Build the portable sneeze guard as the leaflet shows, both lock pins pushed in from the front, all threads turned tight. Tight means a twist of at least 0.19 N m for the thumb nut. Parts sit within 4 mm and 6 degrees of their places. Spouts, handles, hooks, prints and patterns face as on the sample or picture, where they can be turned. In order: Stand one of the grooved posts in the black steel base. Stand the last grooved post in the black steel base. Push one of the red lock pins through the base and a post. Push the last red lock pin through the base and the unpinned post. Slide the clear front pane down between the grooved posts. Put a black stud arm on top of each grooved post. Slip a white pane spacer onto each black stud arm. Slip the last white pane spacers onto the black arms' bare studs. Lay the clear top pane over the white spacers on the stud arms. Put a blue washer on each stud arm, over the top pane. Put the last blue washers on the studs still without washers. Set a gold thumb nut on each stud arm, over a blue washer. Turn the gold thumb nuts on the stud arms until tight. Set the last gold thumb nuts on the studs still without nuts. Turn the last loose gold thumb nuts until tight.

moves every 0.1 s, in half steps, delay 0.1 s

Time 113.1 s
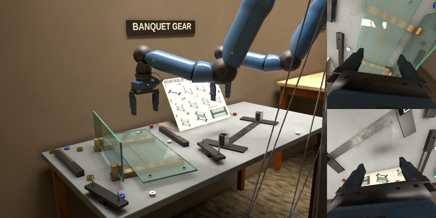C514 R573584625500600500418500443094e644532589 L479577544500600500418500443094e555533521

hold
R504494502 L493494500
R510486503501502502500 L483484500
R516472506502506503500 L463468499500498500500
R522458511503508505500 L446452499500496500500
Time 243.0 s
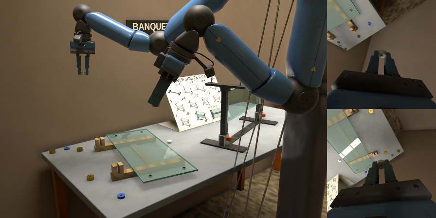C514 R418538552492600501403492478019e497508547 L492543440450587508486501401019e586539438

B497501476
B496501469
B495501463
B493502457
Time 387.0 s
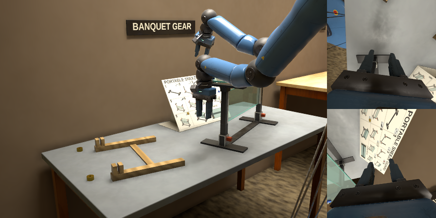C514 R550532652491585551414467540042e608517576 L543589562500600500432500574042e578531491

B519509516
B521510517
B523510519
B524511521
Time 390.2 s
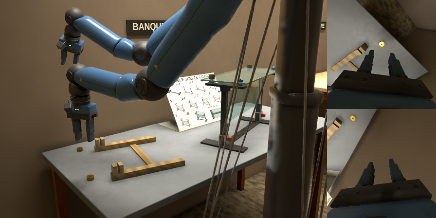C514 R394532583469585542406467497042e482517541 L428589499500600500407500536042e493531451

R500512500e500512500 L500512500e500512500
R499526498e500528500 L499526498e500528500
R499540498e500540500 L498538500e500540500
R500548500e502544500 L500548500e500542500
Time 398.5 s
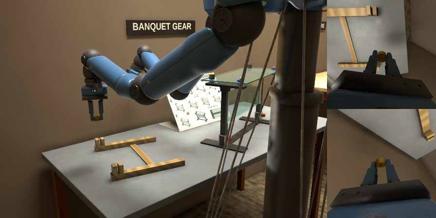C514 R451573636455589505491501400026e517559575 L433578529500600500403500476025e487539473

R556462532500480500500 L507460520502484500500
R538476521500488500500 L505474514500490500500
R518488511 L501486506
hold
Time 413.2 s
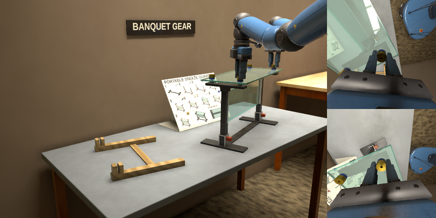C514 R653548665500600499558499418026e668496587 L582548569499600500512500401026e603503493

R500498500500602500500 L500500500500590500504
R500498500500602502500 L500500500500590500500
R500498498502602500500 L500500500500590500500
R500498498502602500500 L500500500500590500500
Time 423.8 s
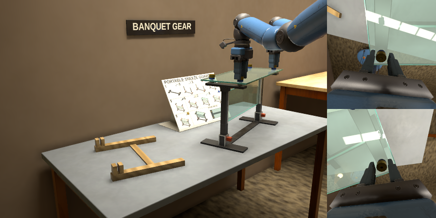C514 R653549665500600500570500572036e668497586 L583548569500600500567500574036e603503492

R502500500500396500500 L500498498500408500500
R501498498500396500500 L500500500500408500500
R500498498500396500500 L500500500500408500500
R500500500498396500500 L502498500500408500500
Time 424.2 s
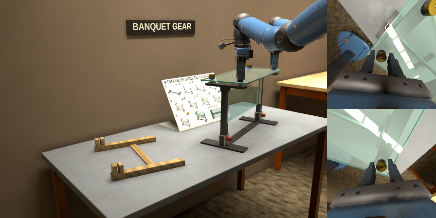C514 R653549665500600500498500600036e668497586 L582549569500600500503500600036e603503492

R500500500498396500500 L501498498500408500500
R500498500500396500500 L500500498500408500500
R500498498500396500500 L500500500500408500500
R500500498500396500500 L500498500500408500500
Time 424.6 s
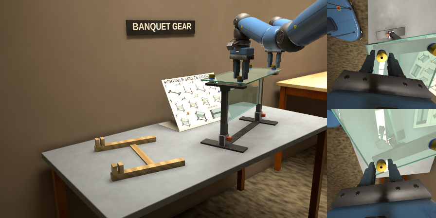C514 R653549665500600500427500569036e668497586 L583549569500600500438500578036e603503492

R500500500500394500500 L500498500500408500500
R502500500500394500500 L500500500500408500500
R502498500500396500500 L500500500500408500500
R500498498500396500500 L501500498500408500500
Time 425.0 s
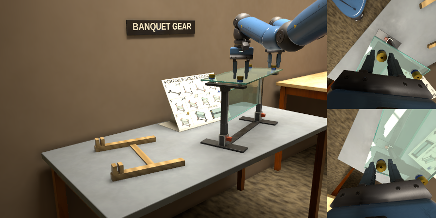C514 R653549665500600500400500495036e668497586 L583548569500600500402500519036e603503493

R500498498500396500500 L500500498500408502500
R500500498500396500500 L500500498500408502500
R500500500500396500500 L500498500502410500500
R502500500500396498500 L500498500502410500500
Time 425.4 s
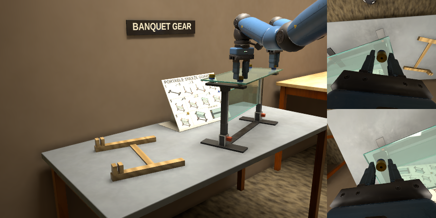C514 R653549664500600500434500425036e668497586 L583549569499600500413499451036e603503493

R502498500500396498500 L500500500500408500500
R500498500500396500500 L502500500500408500500
R500498500500396500500 L500498500502408500500
R500500500500396500500 L500500498502408500500
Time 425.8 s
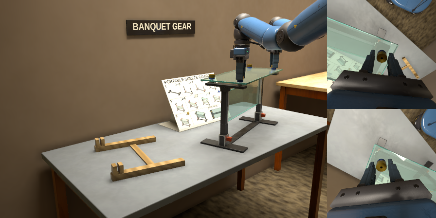C514 R653549665500600500507500400036e668497586 L583548569499600500465500406036e603503493

R500500498500396500500 L500500498500408500500
R500498498500402500486 L500498500500412500484
R500498500500426500500 L500498500500436500500
R500500500500458500500 L502500500500464500500
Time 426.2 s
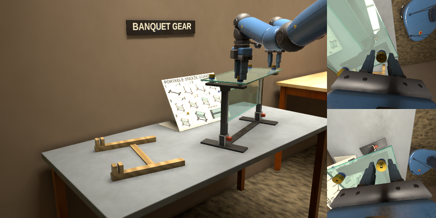C514 R653549664500600500575500434036e668497586 L583548569499600500533500405036e603503493

R500500500500494500500 L500500500500494500500
R500498500500524500500 L500500500500522500500
R500498500500560500500 L500500500500552500500
R500500500500588500500 L500500500500578500492
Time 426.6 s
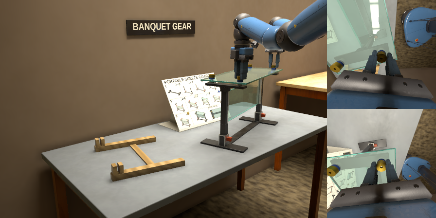C514 R653549664500600500583500444026e668497586 L583548569500600500543500410027e603503493

R500500500500600500495 L500500500500588500500
R500500500500602500500 L500500500500590500500
R500500500500602500500 L500500500500590500500
R500500500502602500500 L500500500500590500500
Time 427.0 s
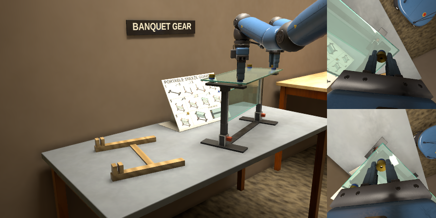C514 R653549665500600499522499402025e668496587 L583548569499600500478500402027e603503492

R500500500502602500500 L500500500500590500500
R500500500500602500500 L502500500500590500500
R500500500500602500500 L502500500498590500500
R500500498502602500500 L500500502498590500500
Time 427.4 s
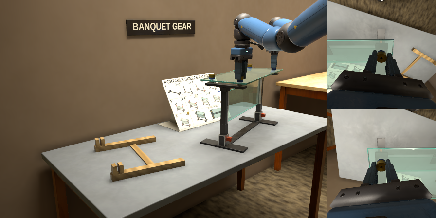C514 R653549665500600499456500410025e668496587 L582549569499600501427500432027e603504492

R500500498502602500500 L500500502498590500500
R500500498500602500500 L502500501500590500500
R500500498500602500500 L502500501500590500500
R498500499500602500500 L502500501500590500500
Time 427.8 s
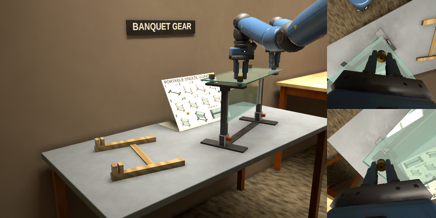C514 R654549665500600500403500476025e668497586 L582549569500600500400500502027e603504492

R498500499500602500500 L502500501500590500500
R498500499500602500500 L502500501500590500500
R500500498500602500500 L502500501500590500500
R500500498500602500500 L502500501500590500500
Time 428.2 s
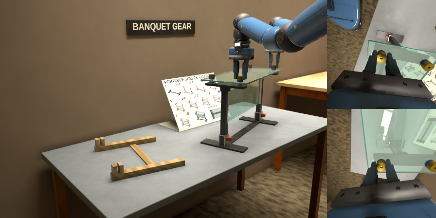C514 R654549665500600500414500552025e668497587 L582549569500600500424500565027e603504492

R500500498500602500500 L502500501500590500500
R498500499500602500500 L502500501500592500500
R498500499500602500500 L502500501500592502500
R498500499500602500500 L502500500500590502500
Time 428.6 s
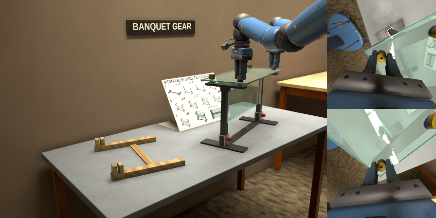C514 R654549665500600500475500597025e668497586 L582549569500600500483500599027e603503492

R500500498500602500500 L502500500498590500500
R500500498500602500500 L502500501498590500500
R500500498500602500500 L502500500500590500500
R498500500500596500511 L502500500500586500510
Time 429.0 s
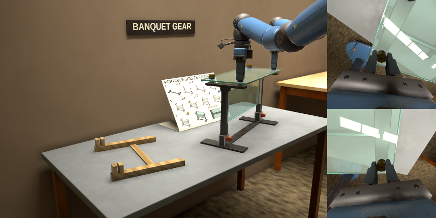C514 R654549665500600500542500591025e668497586 L582549569500600500542500591027e603503492

R498500500500572500500 L502500500500562502509
R500500500500544500500 L500500500500538500500
R500500498500520500500 L500500500498518500500
hold
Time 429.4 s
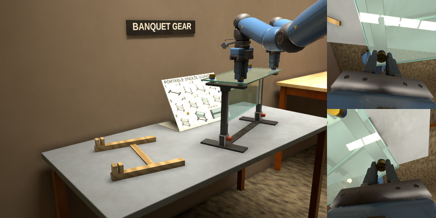C514 R653549665499600500588500547026e668497586 L583549569500600501584500554027e603504492

hold
hold
R502498500
hold
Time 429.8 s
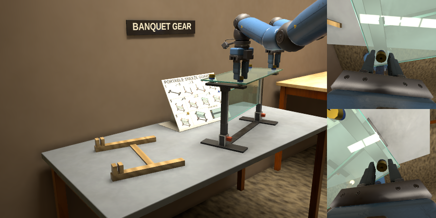C514 R653549664500600500589500545036e668498586 L583549569500600500586501552036e603503493

hold
hold
R500500500500456498500 L500500500502462500500
R500500500500412498500 L500500500502422500500
R500498498500396500500 L500498498500408500500
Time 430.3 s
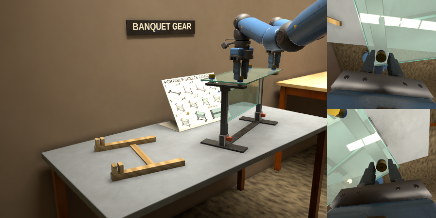C514 R653549665500600500587500549036e668497586 L583549569500600500583500555036e603503492

R500498498500396500500 L500498500500408500500
R500498500500396500500 L500498500500408500500
R500500500500396500500 L502498500500408500500
R500500500500396500500 L500500500500408500500
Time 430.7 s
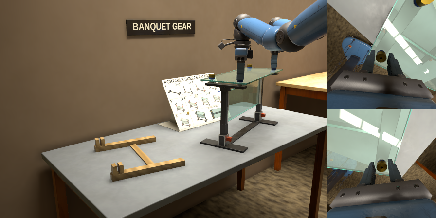C514 R653549664500600500528500596036e668497586 L583549569500600500529500596036e603503492

R502500500498396500500 L500500498500410500500
R502498500498396500500 L500500498500408500500
R500498500500396500500 L500500500500408500500
R500498498500396500500 L500498500500408500500
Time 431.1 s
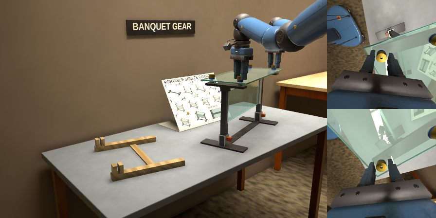C514 R654549665500600499442500582036e668497587 L583549569500600500452500588036e603503492

R500498498500396500500 L502498500500408500500
R500498500500396500500 L501500498500408500500
R500500500500394500500 L500500498500408500500
R500500500500394500500 L500500500502408501500
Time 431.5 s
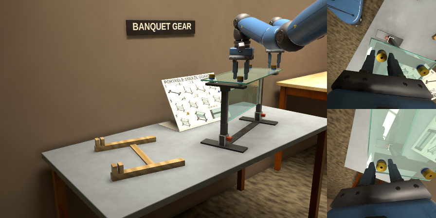C514 R653549665500600500403500526036e668497586 L583549569500600500410500544036e603503493

R500498498500396500500 L500500500502408501500
R500498498500396500500 L500500500500408500500
R500500500500396500500 L500498500500408498500
R500500500500396500500 L500498500500408500500
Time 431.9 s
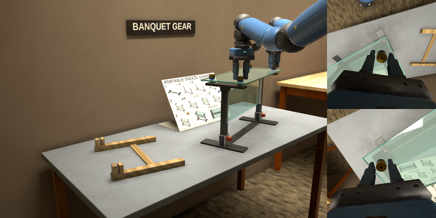C514 R653549665500600500414500448036e668497586 L583549569499600500403499476036e603503492

R502498500500396500500 L500500498500408500500
R502498500500396500500 L501498498502410500500
R500500500500396500500 L500500498502408500500
R500498498500396500500 L500500500500408500500
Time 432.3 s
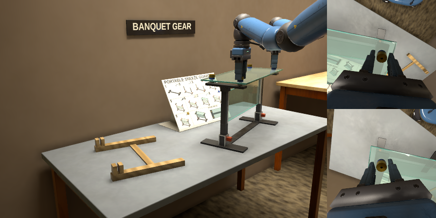C514 R653549665500600500487500401036e668497586 L583549569500600500449500414036e603504492

R500498498500396500500 L500498500500408500500
R500500500500396500500 L500498500500408500500
R500500500500400500485 L500500500500412500485
R500498500500426500500 L500498500502436500500
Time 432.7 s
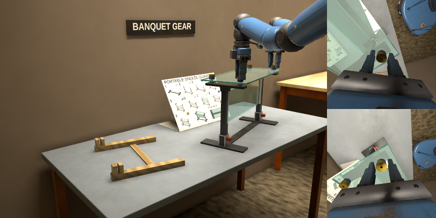C514 R653549665500600499561500421036e668497586 L583549569500600500517500401036e603503492

R500498500500456500500 L501500498500462500500
R500498500502480500500 L500500498500482500500
L500500500
L500500500500500500492
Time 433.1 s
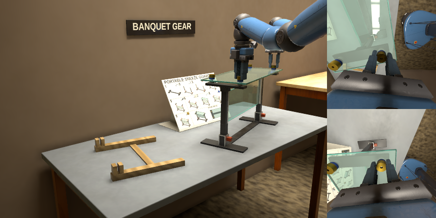C514 R653549665500600500587500450027e668497586 L583549569500600500549500413027e603503492

R500500500500500500493
R500500500500500500504
hold
hold
hold
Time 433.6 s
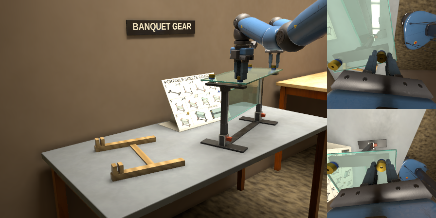C514 R653549665500600500587500451026e668497586 L583549569500600500549500413027e603503492

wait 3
R500502500500544500500 L500500500500540500500
R500502500500588500500 L500500500500578500500
R500502500500604500500 L500500500500590500500
R500502500500604500500 L500500500500592500500
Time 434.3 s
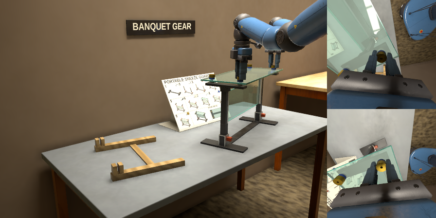C514 R653549665500600500559500419026e668497587 L583549569500600500513500401027e603503492

R500502500500604500500 L500500500500592500500
R500502500500600500500 L500500500500588500500
R500502500502574500500 L500500500500566500500
R500502500502548500500 L500500500500542500500
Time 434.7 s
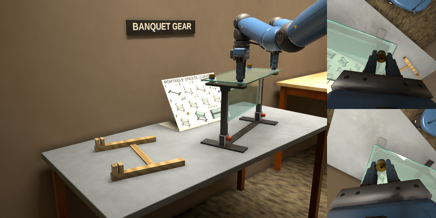C514 R653549665500600499487499401026e668496587 L583549569500600500449500414027e603504492

R500502500500538500500 L500500500500532500500
R498502500500534500500 L500500502500530500500
R498502500500534500500 L500500502498530500500
R500502500500540500500 L500500500500534500500
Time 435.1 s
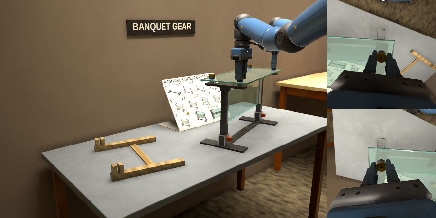C514 R653549665500600499459500409026e668497587 L583549569500600500429500430027e603504492

R500502500500564500500 L500500500500556500500
R500502500502590500500 L500500502498580500500
R500502500502600500500 L500500502498590500500
R498502500500602500500 L500500500500592502500
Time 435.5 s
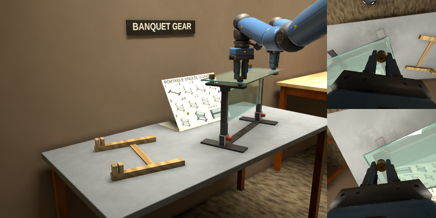C514 R653549665500600500423500436026e668497586 L583549569500600500407500463027e603503492

R498502500500604500500 L502500501500592502500
R500502500500600500500 L500500502500588500500
R500502498500576500500 L500500502500566500500
R500502498500548500500 L500500502500542502500
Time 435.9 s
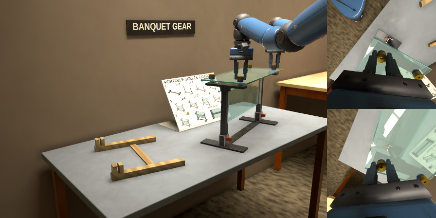C514 R654549665500600500401500515026e668497586 L582549569500600500407500536027e603503492

R498502500500536500500 L502500501500532502500
R498502500500534500500 L502500501500532500500
R500502498500534500500 L500500502500532500500
R500502498500540500500 L500500502500534500500
